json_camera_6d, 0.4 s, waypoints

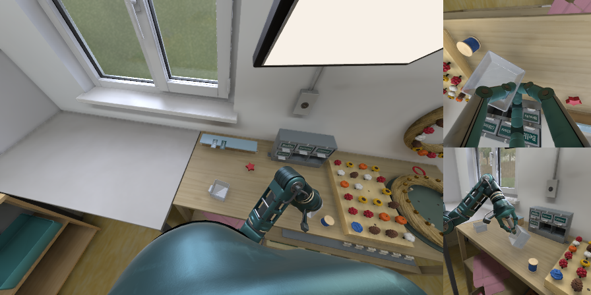R 312 206 626, 28 32 90, -74 -53 42, 0, tips 0 -10 152, 6 3 152, -6 3 151. Base. Camera 732, 0 -62 -78
{"arm": {"position": [0.312, 0.206, 0.626], "rotation": [-0.613, 0.785, -0.091, -0.739, -0.529, 0.417], "gripper": 0.000, "thumb": [0.000, -0.010, 0.152], "index": [0.006, 0.003, 0.152], "middle": [-0.006, 0.003, 0.151]}, "base": [0.000, 0.000, 0.000]}

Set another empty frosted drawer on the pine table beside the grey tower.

{"arm": {"position": [0.310, 0.187, 0.632], "rotation": [-0.716, 0.557, 0.420, -0.498, -0.830, 0.252], "gripper": 0.013, "thumb": [0.000, 0.009, 0.140], "index": [-0.016, -0.010, 0.135], "middle": [0.015, -0.009, 0.135]}, "base": [0.000, 0.000, 0.000]}
